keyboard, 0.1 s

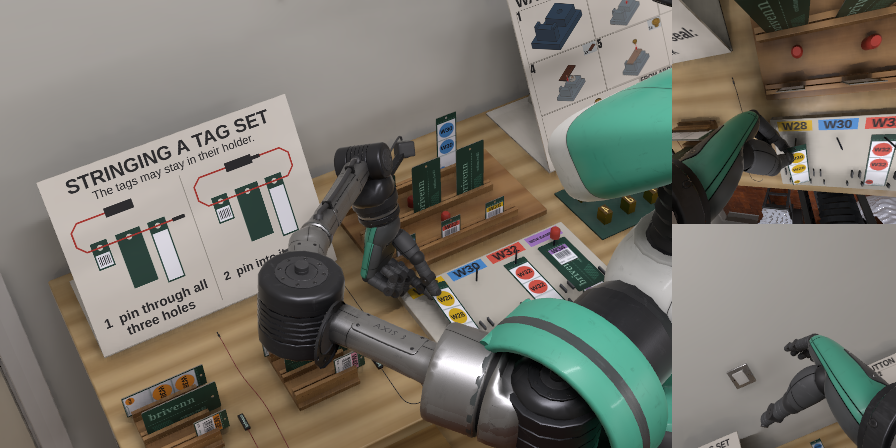R 186 671 1222, -92 34 21, 10 -31 94, 96, tips 15 -12 123, 21 106 124, 4 106 125, -13 107 122, -28 104 102. L 62 1101 1012, 68 55 -49, 53 -83 -19, 0, tips 15 -39 125, 17 -51 126, 6 -45 65, -10 -42 57, -22 -41 52. Camera 1995, -5 69 73, 100 7 0

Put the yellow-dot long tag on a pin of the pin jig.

L> f2
